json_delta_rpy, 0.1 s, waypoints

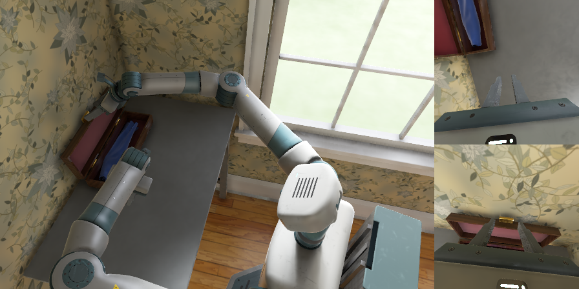R 943 -213 1036, 74 18 -64, 24 -97 0, 66. L 654 17 936, 34 8 -94, -91 -22 -35, 28. Base. Camera 133 374 1896, 27 -58 -77, -90 -43 0

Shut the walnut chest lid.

{"right": {"position": {"x": 7.6, "y": 2.5, "z": -6.5}, "rotation": {"roll": 0.0, "pitch": 0.1, "yaw": 0.0}}, "left": {"position": {"x": -0.1, "y": -0.5, "z": 0.2}, "rotation": {"roll": 0.1, "pitch": 0.0, "yaw": 0.0}, "grip": 0.23}, "base": {"forward": 0.1, "left": 0.0, "turn_left": 0.0}}
